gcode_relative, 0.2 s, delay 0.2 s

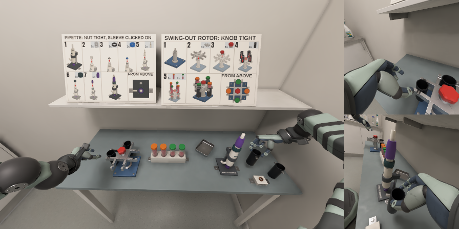R 394 -488 148, -28 46 -84, 86 51 -1, 20, tips 13 17 104, 12 61 105, 5 38 52, -8 36 47. L 522 251 176, 47 -46 -75, -70 -72 0, 26, tips 12 -13 104, 12 -67 105, 5 -36 62, -8 -33 55. Base. Head -12 35. Camera 140 -20 612, 80 -17 -58, -21 -98 0

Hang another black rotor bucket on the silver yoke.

T1 G91 G1 X1.2 Y-1.6 Z-0.8 A0.1 B0.1 C0.0 S4.9
T2 G91 G1 X1.1 Y-2.0 Z0.2 A0.2 B-0.3 C-0.5 S26.2
M100 (base) -12.0 23.1 -2.5
